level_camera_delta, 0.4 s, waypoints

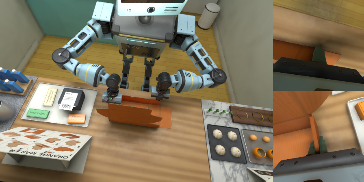R -85 871 349, -6 85 -52, -99 0 11, 9. L 211 871 426, -1 99 -16, 99 -1 -10, 0. Base. Camera 898, 7 86 50, 100 -8 0

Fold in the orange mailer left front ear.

R497510500501500501491 L477503444505500508501 B500500500
